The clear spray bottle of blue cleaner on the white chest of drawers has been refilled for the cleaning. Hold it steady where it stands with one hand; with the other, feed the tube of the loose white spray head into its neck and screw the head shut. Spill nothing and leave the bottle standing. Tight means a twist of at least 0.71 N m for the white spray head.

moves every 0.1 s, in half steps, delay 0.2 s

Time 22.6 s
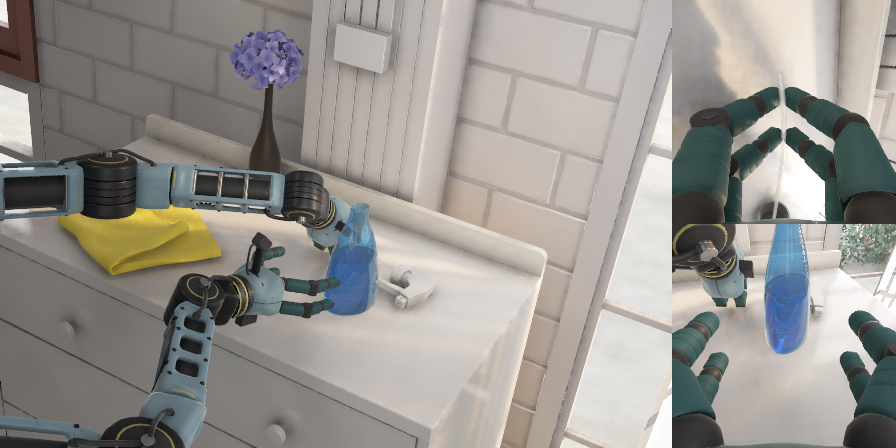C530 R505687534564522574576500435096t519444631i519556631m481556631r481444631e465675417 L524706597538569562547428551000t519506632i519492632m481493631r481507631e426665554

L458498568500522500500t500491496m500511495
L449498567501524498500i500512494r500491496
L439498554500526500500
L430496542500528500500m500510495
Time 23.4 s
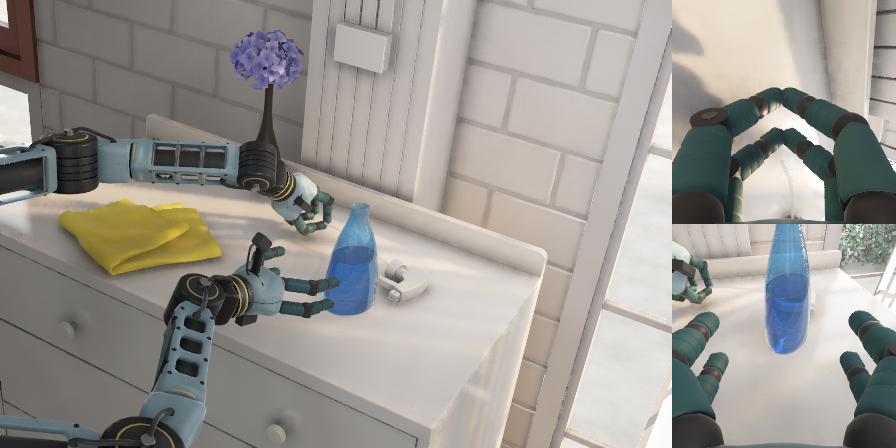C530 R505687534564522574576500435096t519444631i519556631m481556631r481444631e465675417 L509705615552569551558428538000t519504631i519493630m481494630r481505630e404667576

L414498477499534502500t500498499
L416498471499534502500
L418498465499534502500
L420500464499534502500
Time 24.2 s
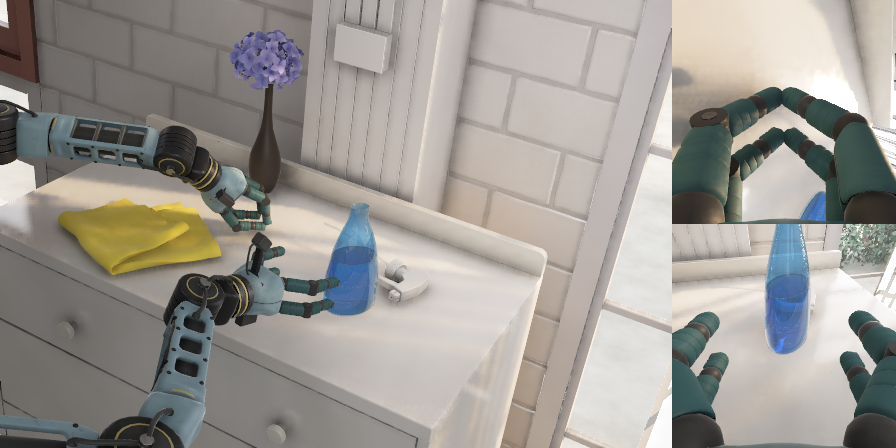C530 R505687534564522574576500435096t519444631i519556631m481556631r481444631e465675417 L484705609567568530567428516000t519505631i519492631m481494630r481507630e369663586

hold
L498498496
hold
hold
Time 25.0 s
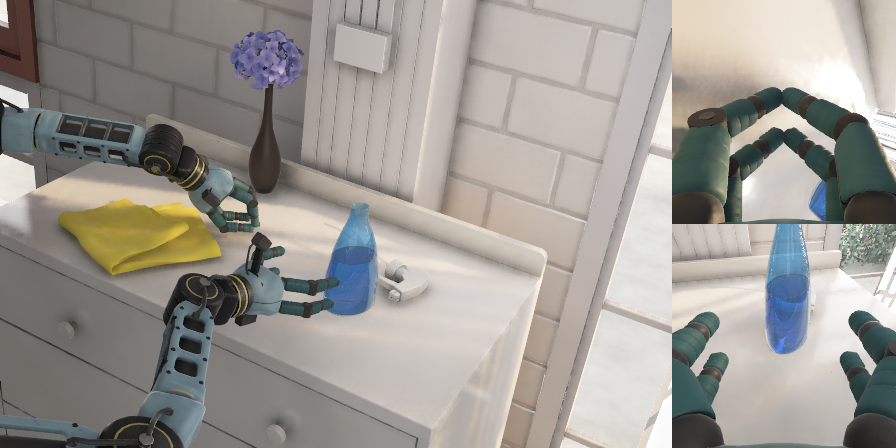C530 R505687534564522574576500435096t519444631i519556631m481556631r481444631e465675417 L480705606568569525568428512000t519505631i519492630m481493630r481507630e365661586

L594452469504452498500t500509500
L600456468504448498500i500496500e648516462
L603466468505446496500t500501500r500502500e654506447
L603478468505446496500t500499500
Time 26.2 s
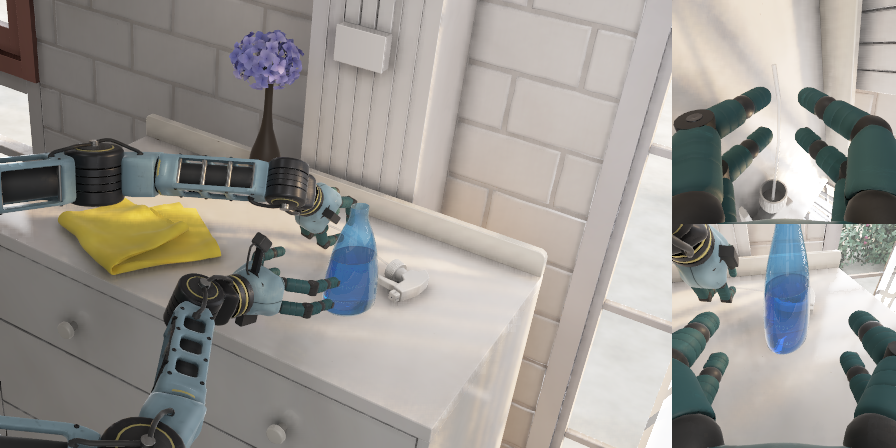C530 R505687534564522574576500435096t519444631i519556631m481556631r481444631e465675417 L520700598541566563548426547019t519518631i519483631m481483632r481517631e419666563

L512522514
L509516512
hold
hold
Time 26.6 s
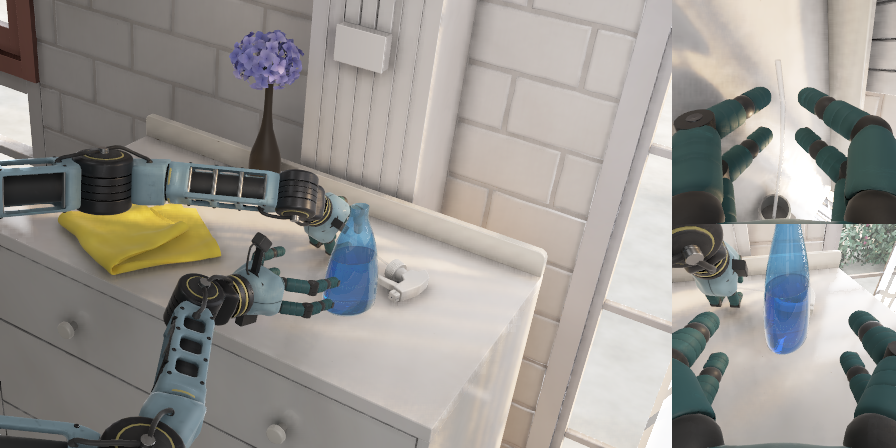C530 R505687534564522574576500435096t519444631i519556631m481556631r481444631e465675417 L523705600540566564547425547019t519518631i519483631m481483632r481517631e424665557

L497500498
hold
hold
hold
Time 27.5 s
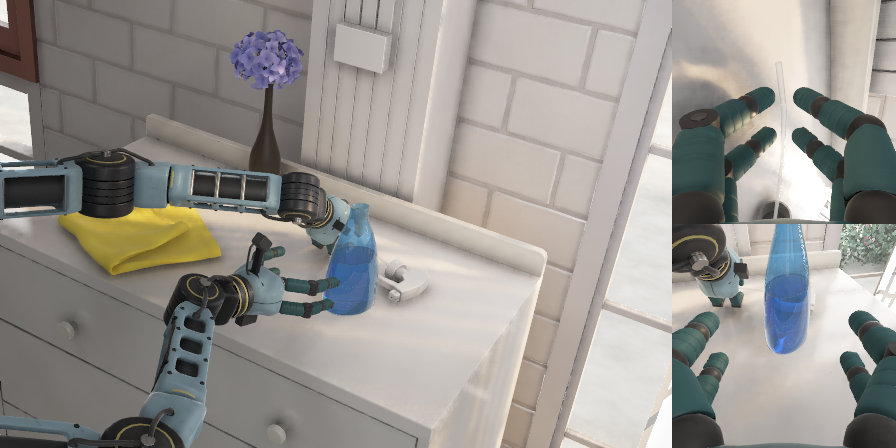C530 R505687534564522574576500435096t519444631i519556631m481556631r481444631e465675417 L524706601541565564547425547011t519514631i519486631m481487632r481514631e425666555

Lt500495500i500506500m500506500r500495500
Lt500495500i500506500m500505500r500495500
Lt500497500i500503500m500502499
Lt500496499i500506498m500507497r500494498
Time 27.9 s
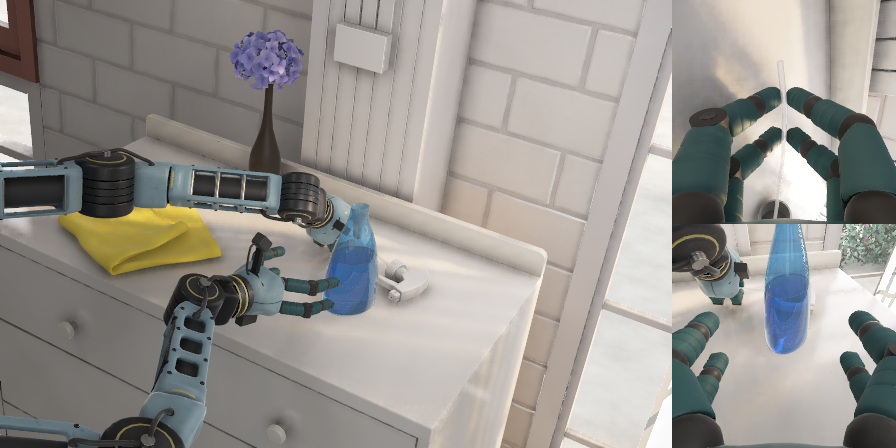C530 R505687534564522574576500435096t519444631i519556631m481556631r481444631e465675417 L524706601541565564547425547000t519508631i519492631m481493632r481509631e425666555

Lt500496498i500507497m500509496r500493497
Lt500495498i500507497m500510496r500492497
Lm500508497r500493497
hold
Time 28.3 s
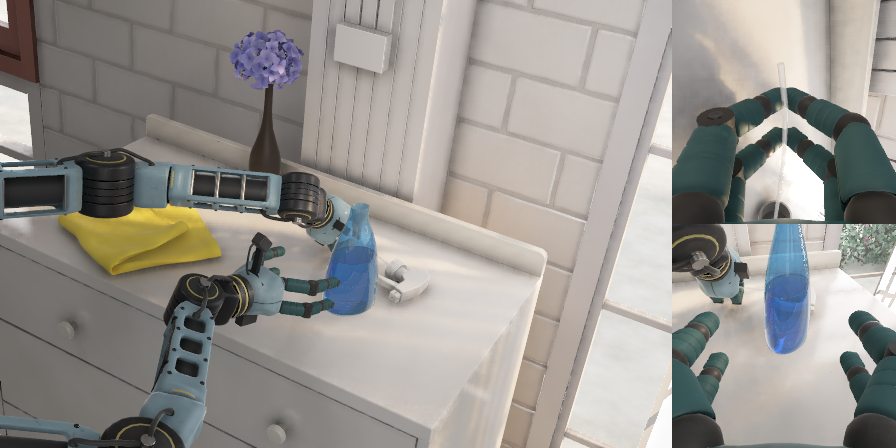C530 R505687534564522574576500435096t519444631i519556631m481556631r481444631e465675417 L524706601541565564547425547000t519504630i519497630m481495631r481506631e425666555

hold
Li500504498
hold
L495496496
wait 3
Lm500508496
Lt500499498i500503498m500504497r500496497
Lt500504500i500496500m500496499r500502499
Lt500508500i500492500m500491500r500507500
Li500492500
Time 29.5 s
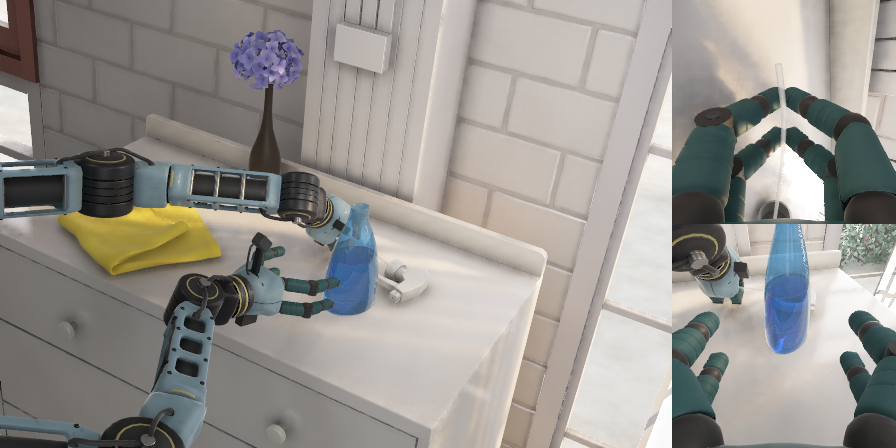C530 R505687534564522574576500435096t519444631i519556631m481556631r481444631e465675417 L524706601541565564547425547000t519506631i519494631m481495632r481507631e425666556

hold
Lm500497500
hold
L495498496
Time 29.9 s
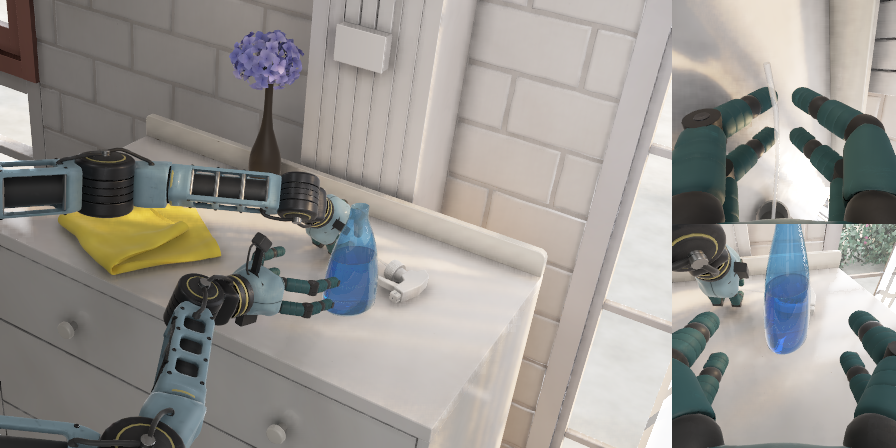C530 R505687534564522574576500435096t519444631i519556631m481556631r481444631e465675417 L524706601541565564547425547011t519514631i519486631m481487631r481513631e425666556

L492496494
L490494490
hold
hold
hold
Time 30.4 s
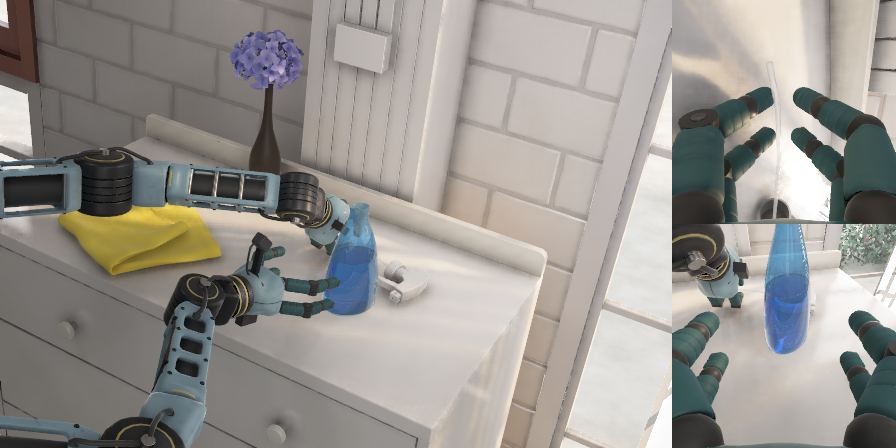C530 R505687534564522574576500435096t519444631i519556631m481556631r481444631e465675417 L523705600541565564547425547012t519514631i519486631m481486631r481514631e424666557

hold
Lt500502500i500498500m500498500r500502500
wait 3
L495498494500496500500
L491498488500486500500
L491498486500482500500
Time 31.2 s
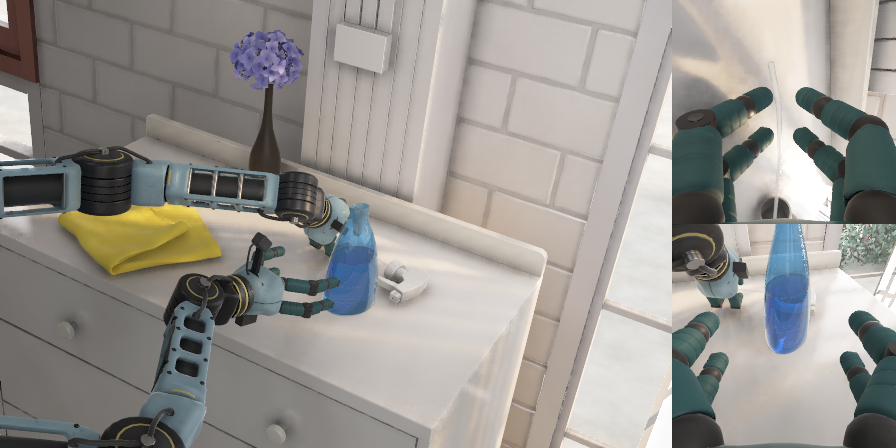C530 R505687534564522574576500435096t519444631i519556631m481556631r481444631e465675417 L523705600541565564547425547016t519516631i519484631m481484631r481516631e424666557

hold
hold
hold
hold
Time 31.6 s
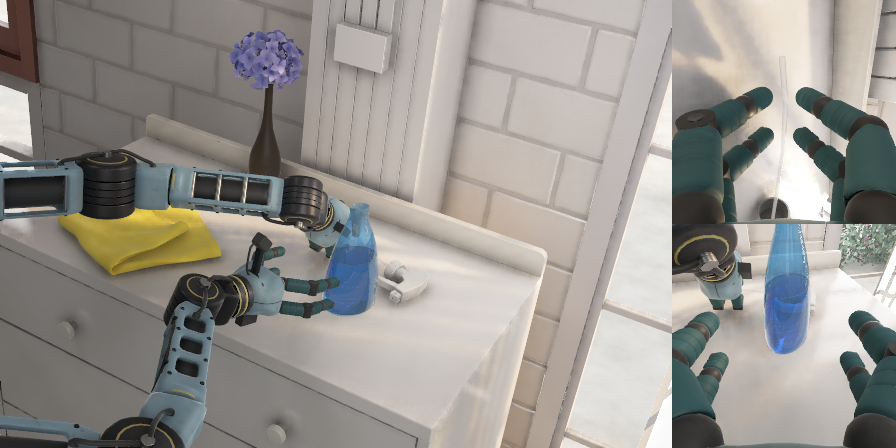C530 R505687534564522574576500435096t519444631i519556631m481556631r481444631e465675417 L522705598536566567543425550016t519516631i519484631m481484631r481516631e426666554

hold
L497498498500502500500t500495500i500505500m500506500r500494500
L498498499500504500500
Lt500495500i500505500r500494500
Lt500495500i500505500m500506500r500494500
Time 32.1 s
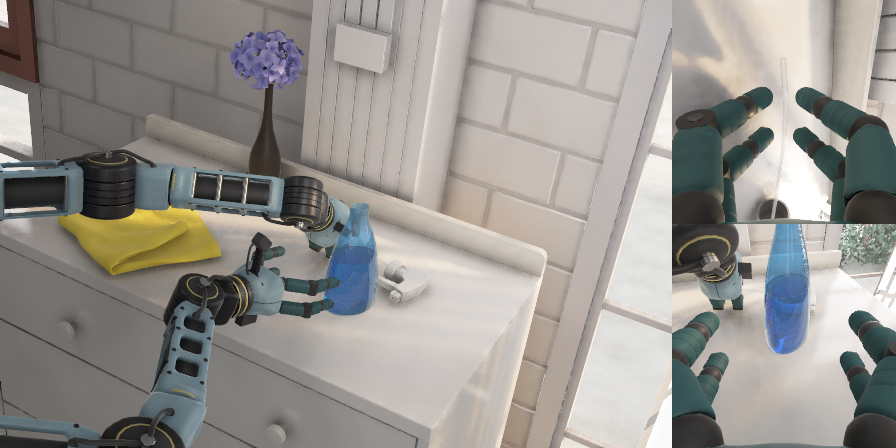C530 R505687534564522574576500435096t519444631i519556631m481556631r481444631e465675417 L522705598535566567543425551014t519515631i519484631m481485631r481515631e426665554

Lt500495500i500505500m500506500r500494500
Lt500495500i500505500m500506500r500495500
Lt500499500i500505500m500501500r500499500
Lt500494497i500508496m500510495r500490495
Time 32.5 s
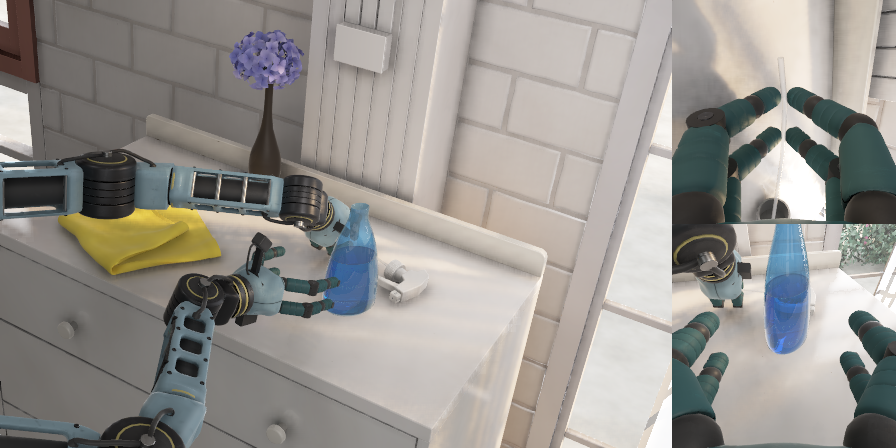C530 R505687534564522574576500435096t519444631i519556631m481556631r481444631e465675417 L522705599536566566544425550002t519509631i519491631m481491632r481508632e425666555

Lt500484491i500523486m500524485r500476485
Lt500476485i500533475m500535474r500465473
Lt500477485i500533475m500535473r500466473
Li500532475m500534473r500466473
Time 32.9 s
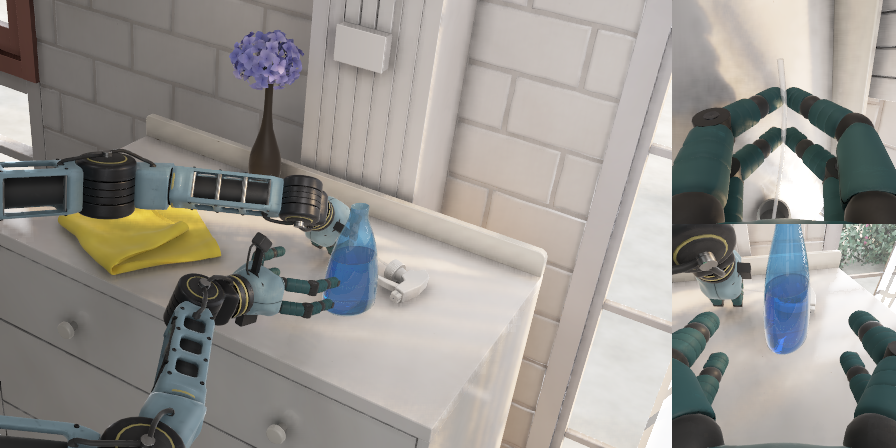C530 R505687534564522574576500435096t519444631i519556631m481556631r481444631e465675417 L522705599536566566544425550000t519505630i519496630m481496630r481503630e425666555

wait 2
Lt500495498i500516492m500519489r500481488
Lt500504502i500497502m500493500r500506500
Li500497501r500506499
Lm500493500r500507500
Lm500491501r500509501
Lm500490501r500510501
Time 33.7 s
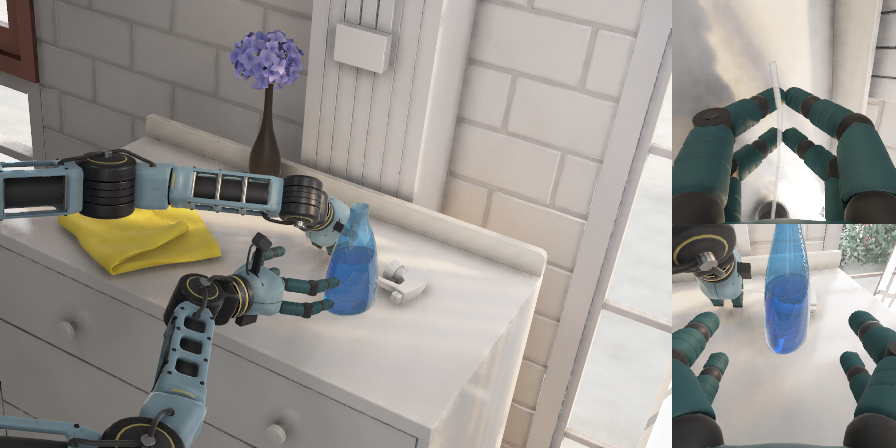C530 R505687534564522574576500435096t519444631i519556631m481556631r481444631e465675417 L522705599536566566544425550000t519508631i519493631m481491630r481507630e425666555

Lr500510501
Lm500495500
hold
hold
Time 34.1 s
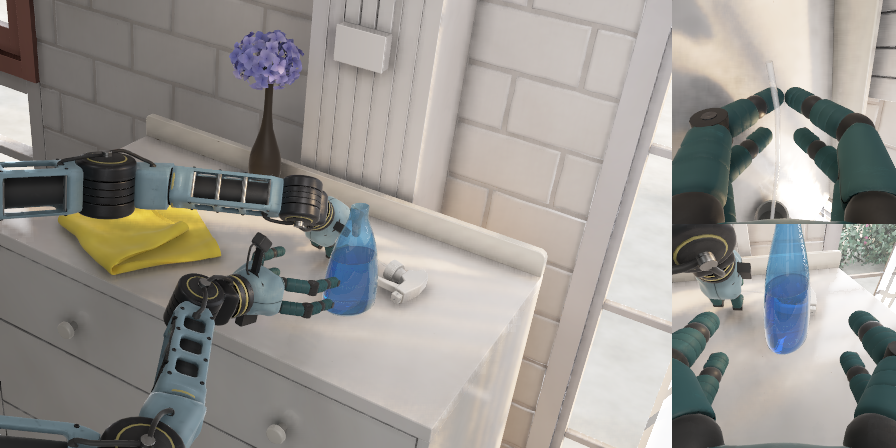C530 R505687534564522574576500435096t519444631i519556631m481556631r481444631e465675417 L522705599536566566544425550000t519508631i519492631m481481631r481517631e425666555

hold
L492496494493504500500
L489494489486506499500
L485492483472510497500
L482490481464512495500
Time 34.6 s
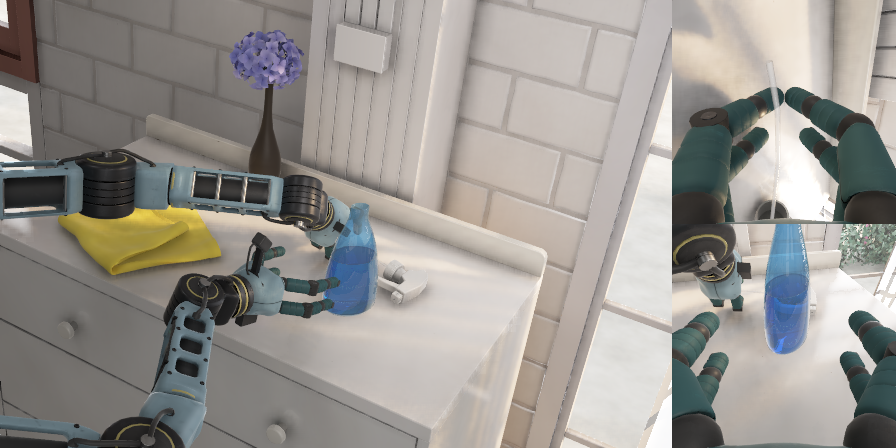C530 R505687534564522574576500435096t519444631i519556631m481556631r481444631e465675417 L522705598537566565544426550000t519508631i519492631m481479631r481521631e425666555

L483488479459512491500
L485488481456514489500
L485488481455512486500
L485490483455512483500
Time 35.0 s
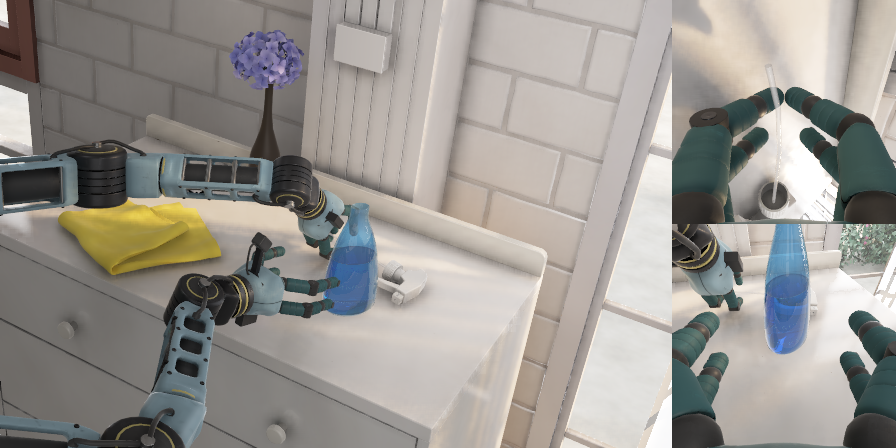C530 R505687534564522574576500435096t519444631i519556631m481556631r481444631e465675417 L520704596542575551546434560000t519508631i519492631m481479631r481521631e420665562

L485490483456510482500
L487490485457508480500
L488492486463508482500
L491492488471506485500
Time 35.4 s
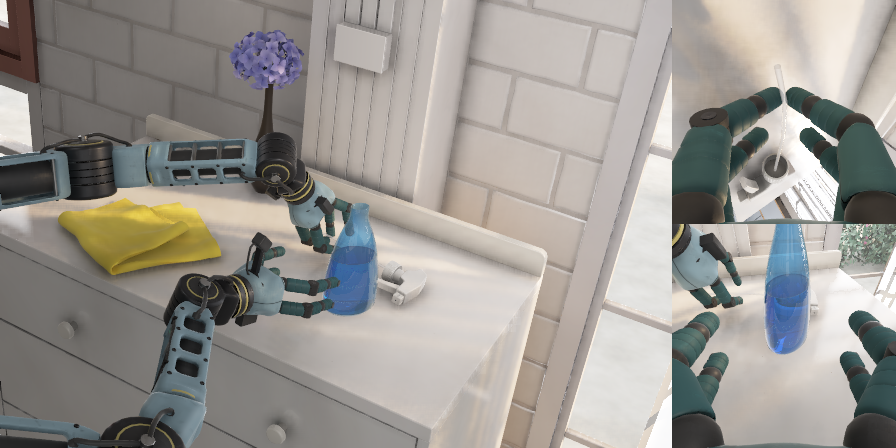C530 R505687534564522574576500435096t519444631i519556631m481556631r481444631e465675417 L518703593552581528544447572000t519508631i519492631m481479631r481521631e414667568

L493494492482504491500
hold
hold
L498498496498500499500
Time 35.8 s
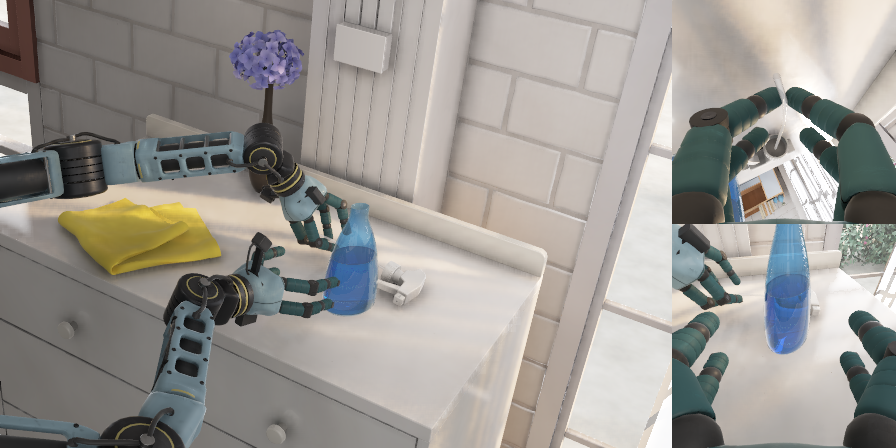C530 R505687534564522574576500435096t519444631i519556631m481556631r481444631e465675417 L517702591559580511543457579000t519508631i519492631m481479631r481521631e409669572

hold
hold
Lt500499499i500502499m500508500r500491500
hold
Lt500499499m500508500r500491500
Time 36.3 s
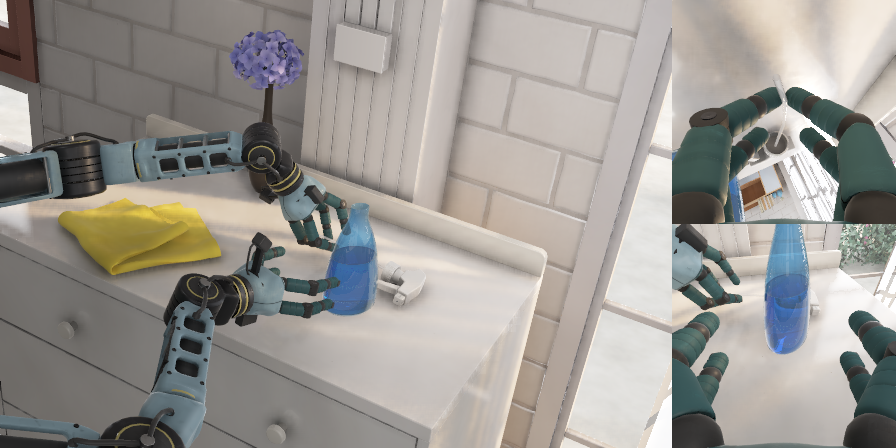C530 R505687534564522574576500435096t519444631i519556631m481556631r481444631e465675417 L517702591560579510543458580000t519508631i519492631m481479631r481521631e409669572

Lm500509499r500490499
Lm500508499
Lr500495499
hold
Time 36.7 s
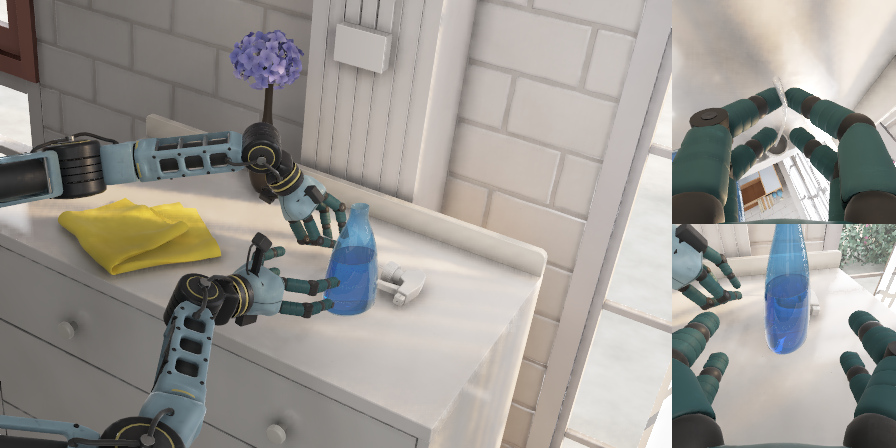C530 R505687534564522574576500435096t519444631i519556631m481556631r481444631e465675417 L517702591560579510543458580000t519507630i519493630m481488631r481511631e409669572

hold
hold
L501498496506494509500
L504500495510490520500
L508500493515486527500
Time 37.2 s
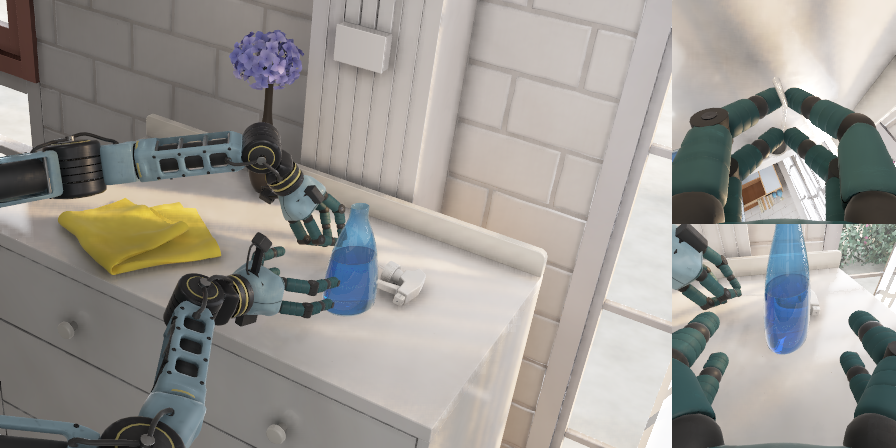C530 R505687534564522574576500435096t519444631i519556631m481556631r481444631e465675417 L517702591560579510543458580000t519507630i519493630m481493630r481507631e409669572

L506500495517486528500
L506500495518484529500
L502500497518484529500
L505502496517484531500
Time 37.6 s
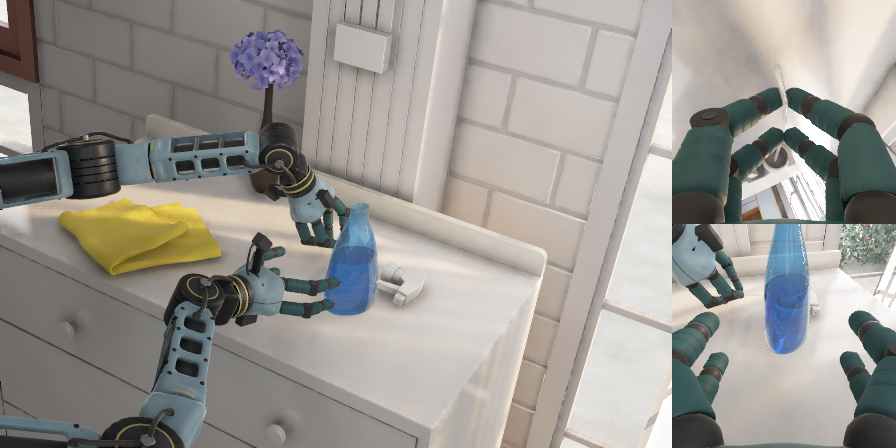C530 R505687534564522574576500435096t519444631i519556631m481556631r481444631e465675417 L518703590547586520543458580000t519507630i519493630m481493630r481507631e416665566

L499500494515486524500
L495498494511490516500t500499500e554462403
L489496494t500498500m500501499r500498499e521484456
L486498499i500502499e504500495
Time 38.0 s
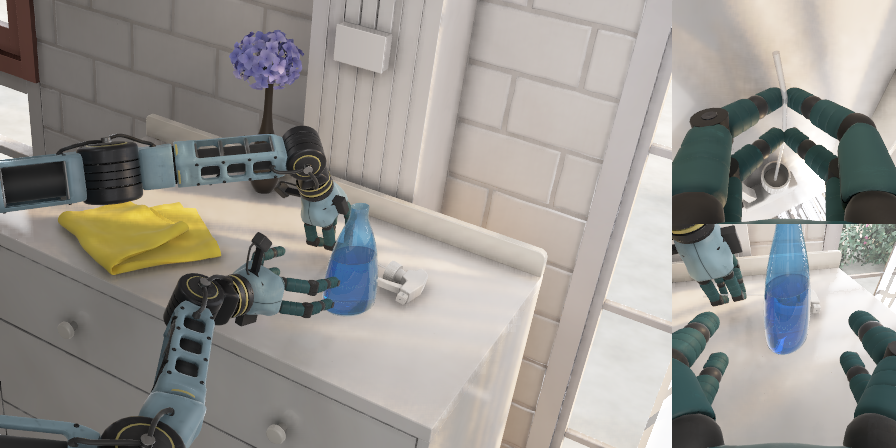C530 R505687534564522574576500435096t519444631i519556631m481556631r481444631e465675417 L519704591531590530543459580000t519507630i519493630m481493630r481507631e428658551

L482500504t500497499i500503498m500502499r500497498e483514535
L477502507i500504498r500496498
L470500512i500505497m500502500
L467500513
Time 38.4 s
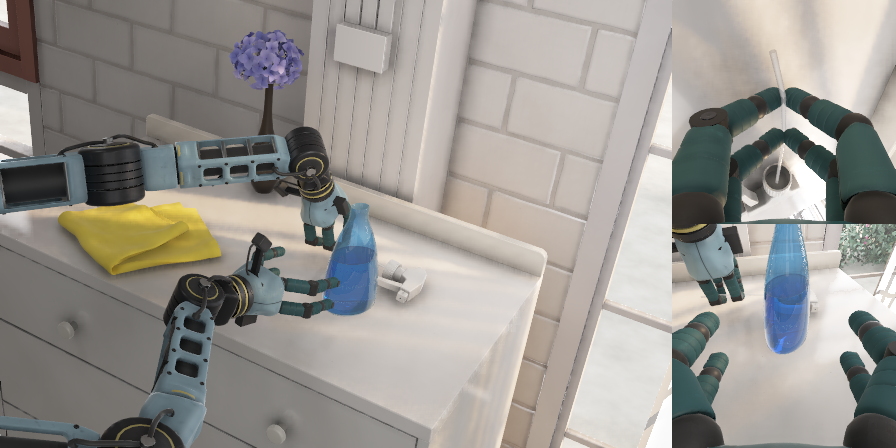C530 R505687534564522574576500435096t519444631i519556631m481556631r481444631e465675417 L518704591529590532542458580000t519506631i519493630m481494630r481507630e429657549

L469500511
hold
hold
L494498498
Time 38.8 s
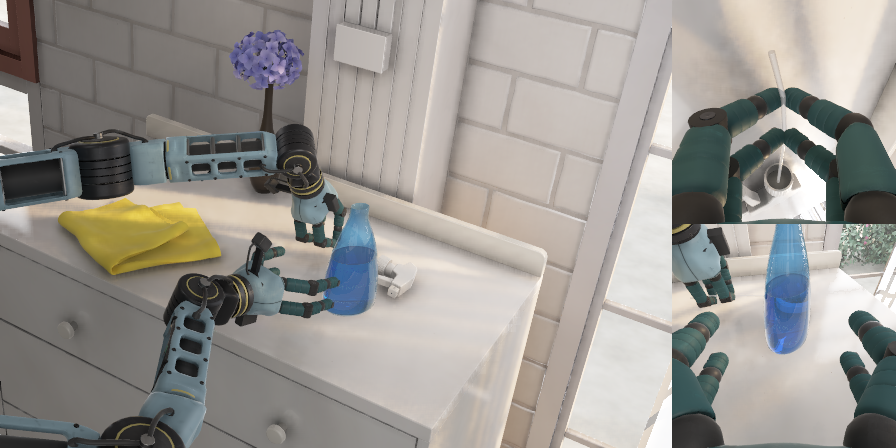C530 R505687534564522574576500435096t519444631i519556631m481556631r481444631e465675417 L514704594529590532542457580000t519506630i519493630m481494630r481506630e423660559

hold
hold
L481498495500496500500
L465498493498490499500
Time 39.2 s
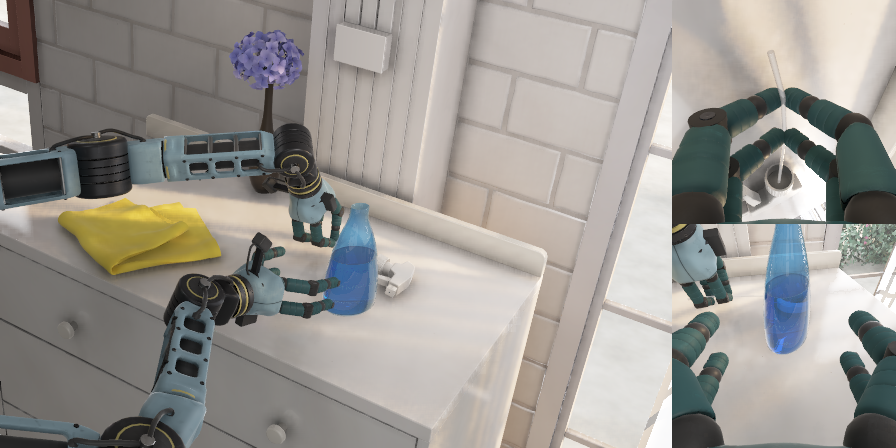C530 R505687534564522574576500435096t519444631i519556631m481556631r481444631e465675417 L513704594529590532542458580000t519506630i519493630m481494630r481507630e422661560

L439500491498480499500
L420502486498472499500
L408502482497468500500
L406502478499466502500
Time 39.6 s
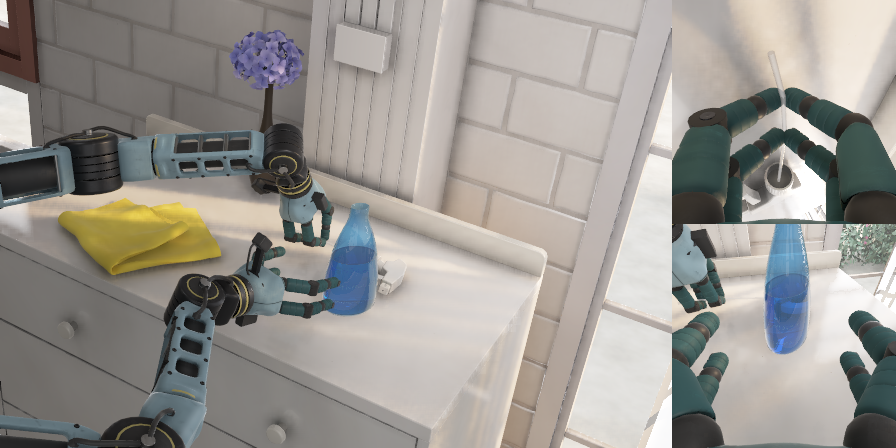C530 R505687534564522574576500435096t519444631i519556631m481556631r481444631e465675417 L509704593528590533538458582000t519506630i519493630m481494630r481507630e417662565

L407500474498466503500
L409502471498464503500
L411502465498464503500
L412502460498464503500
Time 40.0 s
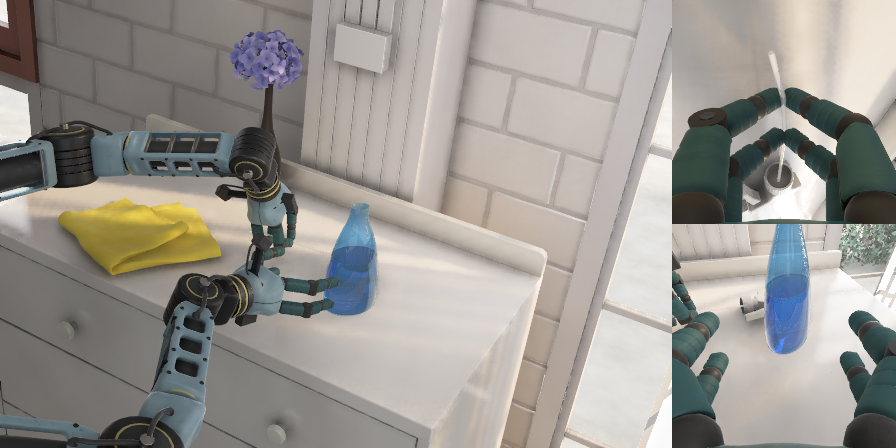C530 R505687534564522574576500435096t519444631i519556631m481556631r481444631e465675417 L494704591523590538521458588000t519506630i519493630m481494630r481507630e406665575

L413502456498464503500
L415502453498464503500
L419500448498464503500
L421500445498464503500
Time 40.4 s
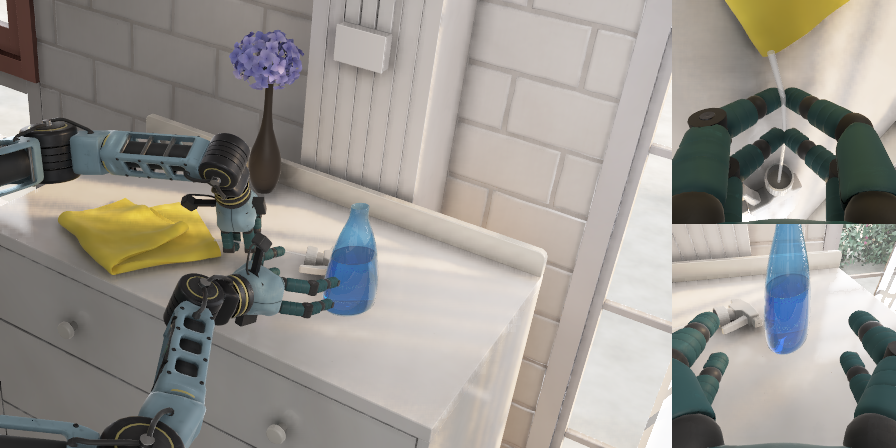C530 R505687534564522574576500435096t519444631i519556631m481556631r481444631e465675417 L478705584514590541501459591000t519506630i519493630m481494630r481507630e397666579

L425500440498464503500
L427502437498464503500e496496502
L431502432498464503500e502484501
L435500433498464503500e503474502
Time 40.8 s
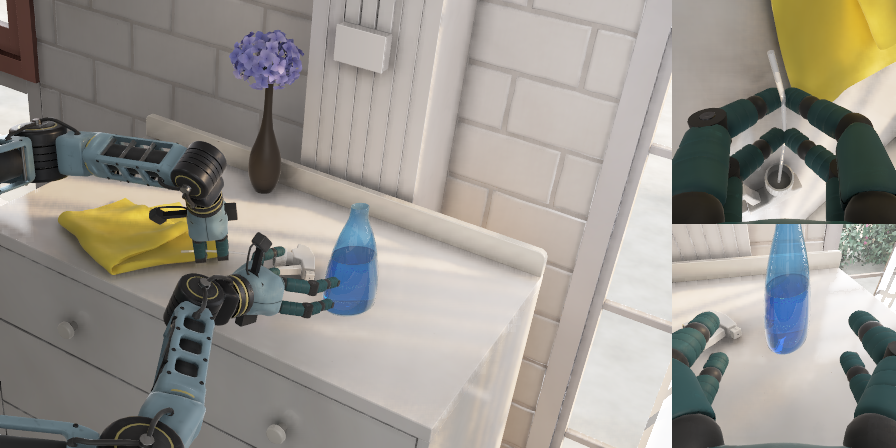C530 R505687534564522574576500435096t519444631i519556631m481556631r481444631e465675417 L465705575506591542482460590000t519506630i519493630m481494630r481507630e392667581

L445500440498470503500e508476499
L456500452496476505500t500502500i500502500m500499500r500499500e508478499
L473500469498484503500i500503500r500499501e510484497
Lt500503500i500505500
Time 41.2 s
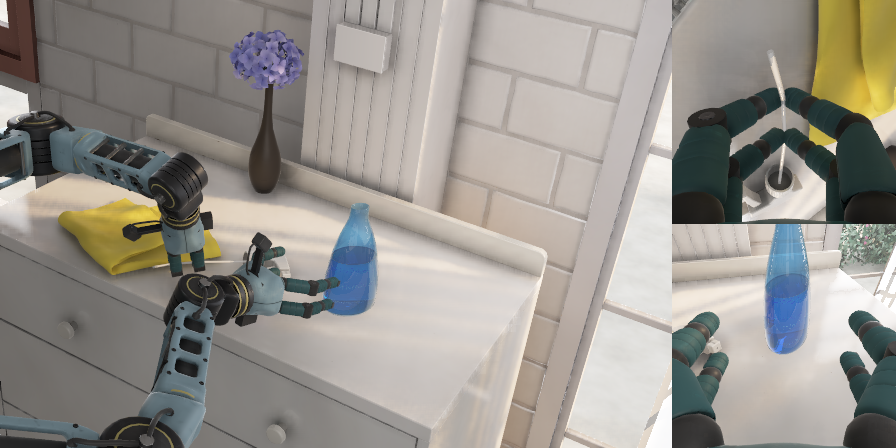C530 R505687534564522574576500435096t519444631i519556631m481556631r481444631e465675417 L455705564498591542466460585000t519506630i519492630m481494630r481507630e392664582

Lt500501500i500507499r500497501
L498498496t500499500i500509498r500496500
Li500509496r500495499
hold
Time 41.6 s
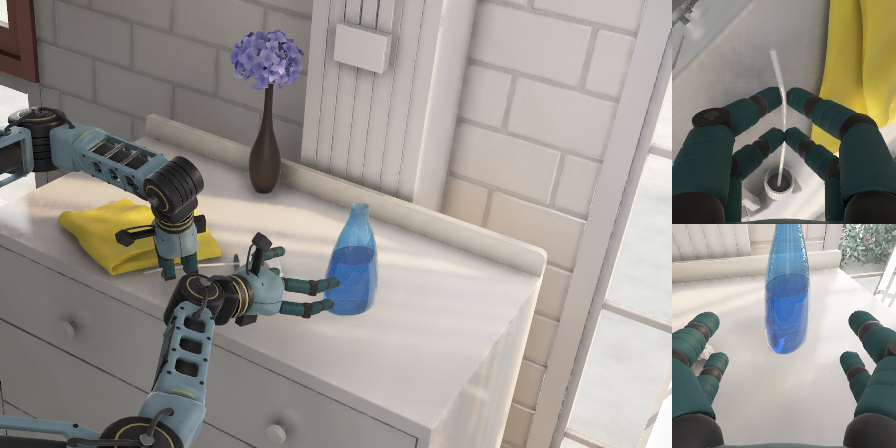C530 R505687534564522574576500435096t519444631i519556631m481556631r481444631e465675417 L452705562495591541462460584000t519509631i519492632m481493630r481507631e392662582

hold
Lt500498500i500500498r500499498
L501500498t500497499i500498498r500500498
Lt500496499i500497498r500502498
L500500497i500500498m500501500r500501498
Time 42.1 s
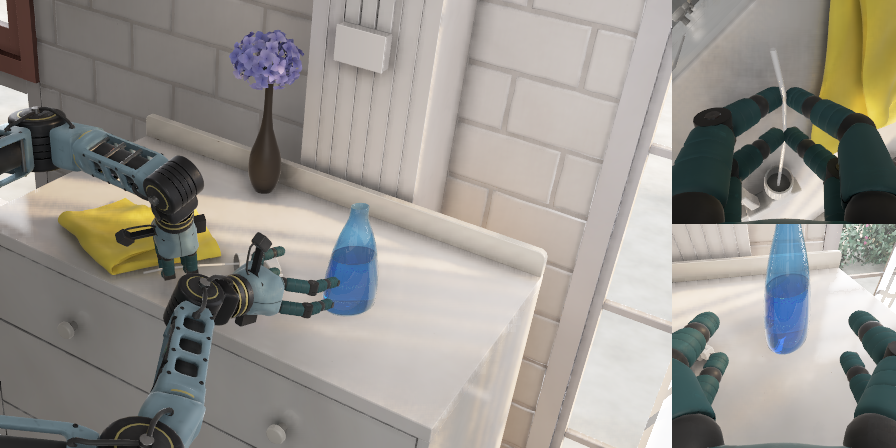C530 R505687534564522574576500435096t519444631i519556631m481556631r481444631e465675417 L452705562494591541462460584000t519508631i519492632m481493630r481507631e392662582

L500500497t500497499i500504497m500502500r500499498
Lt500499499i500509497m500503500r500498500
hold
hold
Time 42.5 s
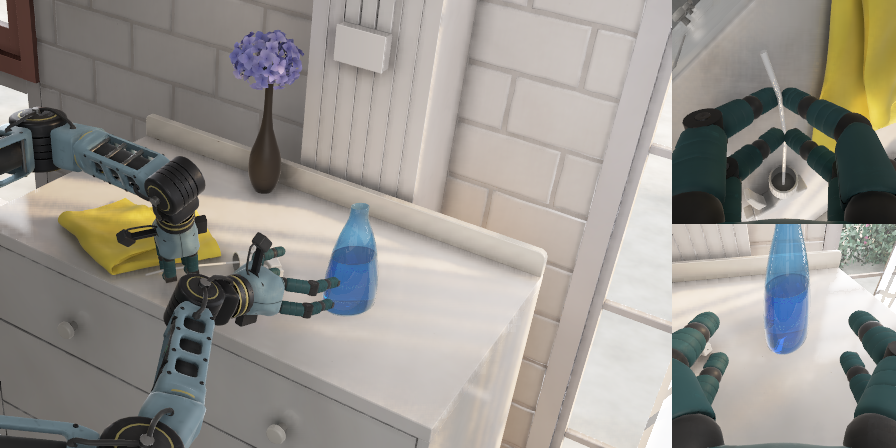C530 R505687534564522574576500435096t519444631i519556631m481556631r481444631e465675417 L453705562494591540462461584000t519505630i519489630m481493630r481508629e392662582

Lt500501500i500501500m500499500r500499500
L498496499t500499500i500499500m500499500r500500499
Lt500501500i500497500m500497500r500502499e503488500
L497494498t500503500i500495499m500495500r500504499
L498494496t500513500i500488499m500487500r500512500
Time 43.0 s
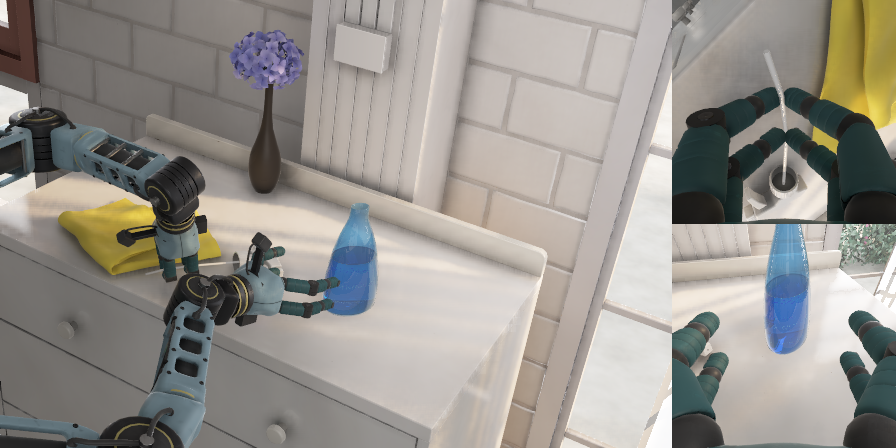C530 R505687534564522574576500435096t519444631i519556631m481556631r481444631e465675417 L453705562494591540462461584000t519507630i519491631m481494630r481508630e393662582

L500492497t500524501i500477501m500476501r500524502
L504480501t500523501m500477501e506482499
L510466503499502502500e511472499
L522452504492510504500t500507500i500494500e512462494
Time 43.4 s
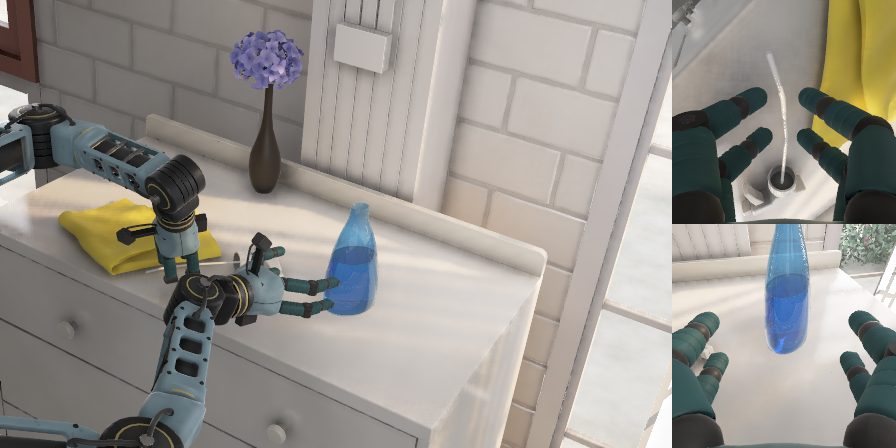C530 R505687534564522574576500435096t519444631i519556631m481556631r481444631e465675417 L453704562494591540462461584031t519523631i519476631m481478631r481523631e393660582

L535448504484520508500e516458492
L544456501473534512500e517454491
L550468498466550514500e517468491
L551482496459568517500e517482491
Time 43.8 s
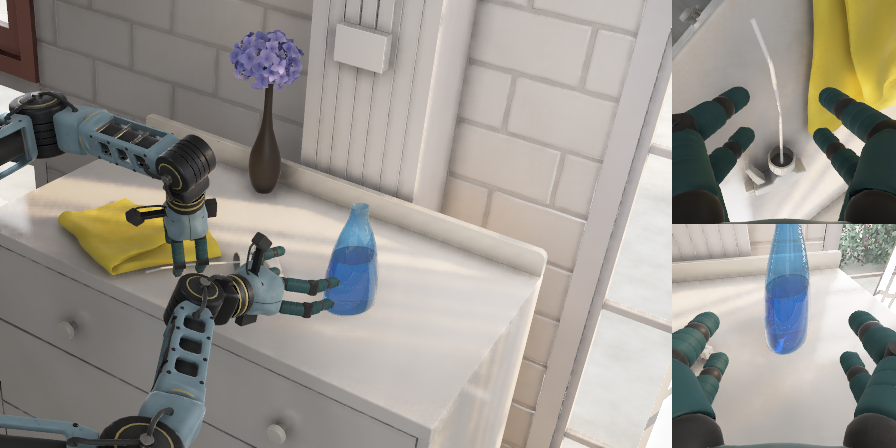C530 R505687534564522574576500435096t519444631i519556631m481556631r481444631e465675417 L457697563494593536469464588051t519534631i519466631m481467631r481533631e394655581

L547494498455582516500
L540498503457594513500
L534498508460602510500
L527496513465608503500
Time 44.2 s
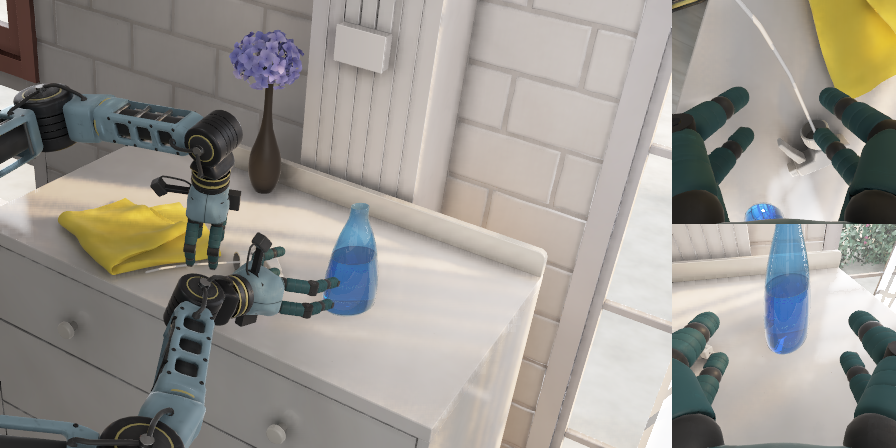C530 R505687534564522574576500435096t519444631i519556631m481556631r481444631e465675417 L465695562493599515509486599051t519534631i519466631m481467631r481534631e397651580

L522494517466610499500
L517494521469612494500
L512492524473614489500
L508492526477616485500
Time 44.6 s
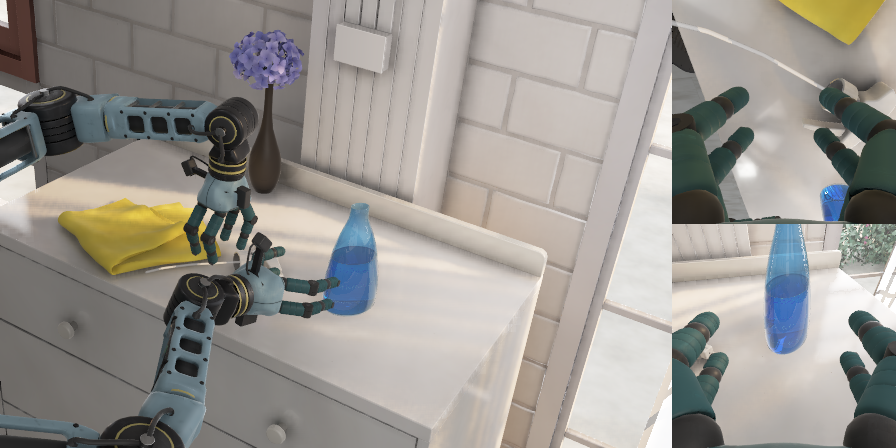C530 R505687534564522574576500435096t519444631i519556631m481556631r481444631e465675417 L470694565494600496565507576051t519534631i519466631m481467631r481534631e399652579

L507490528476616482500
L505490529479616479500
L504490528481616475500
L502490530483616472500
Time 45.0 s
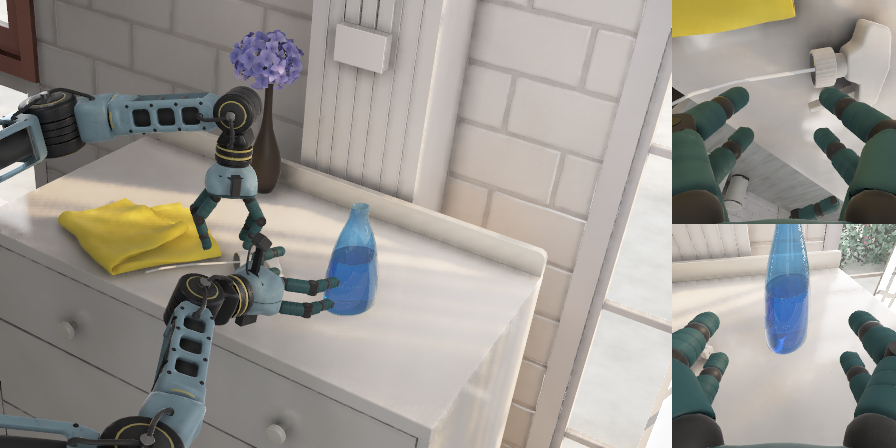C530 R505687534564522574576500435096t519444631i519556631m481556631r481444631e465675417 L472693569496599484598507518051t519534631i519466631m481467631r481534631e399653579

L501488531483616469500
L500486533484616468500
L498486532486612466500
L498488526489596469500
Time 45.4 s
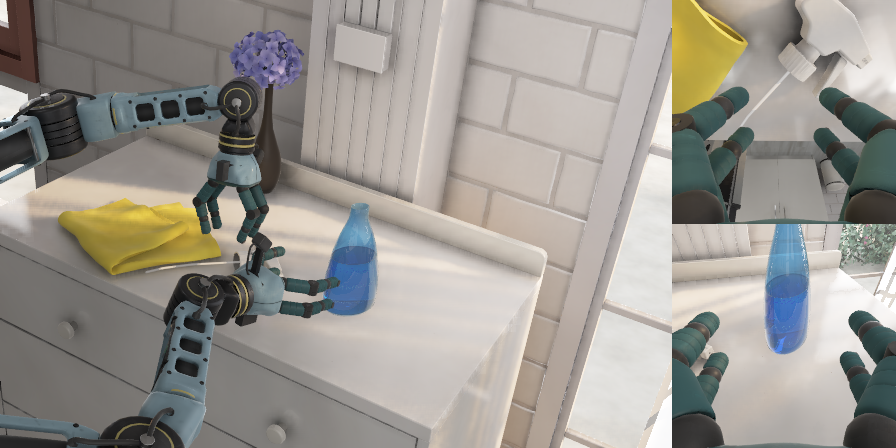C530 R505687534564522574576500435096t519444631i519556631m481556631r481444631e465675417 L473692574498597477592493461051t519534631i519466631m481467631r481534631e399654579

L498492519492576474500
L497494510497546485500
hold
L498498499500508497500
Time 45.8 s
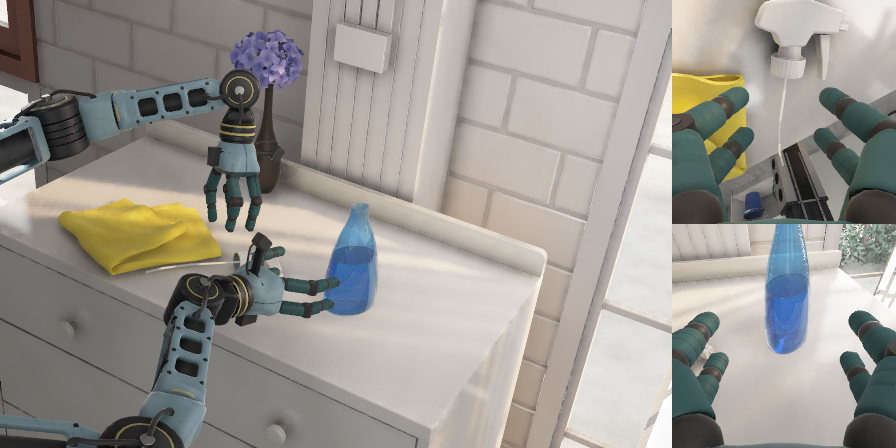C530 R505687534564522574576500435096t519444631i519556631m481556631r481444631e465675417 L473690579500595470549474417051t519534631i519466631m481467631r481534631e400654578

hold
L498498499500500500500
L497498498
R503500502 L498504496t500497499i500504499m500504499r500496499
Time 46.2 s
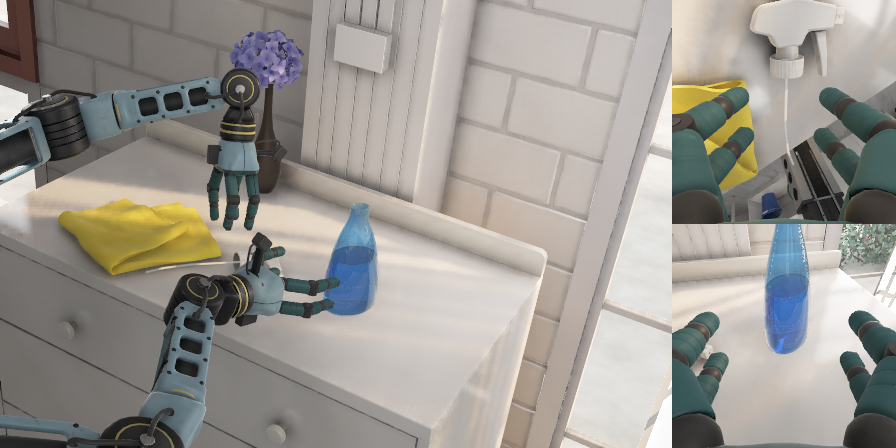C530 R505687534564522574576500435096t519444631i519556631m481556631r481444631e465675417 L473690580500595469543472414051t519534631i519466631m481467631r481534631e400654578

R513504510e492516517 L502512491502500501500t500493499i500511498m500511498r500489498
R525510519e484530531 L504526488t500497499i500505499m500505499r500495499e509502494
R538518532500498500500e476540545 L508538483502502504500t500501501i500498501m500498501r500502501
R545520540e472536557 L507544480502502504500t500503501i500495501m500495501r500505501
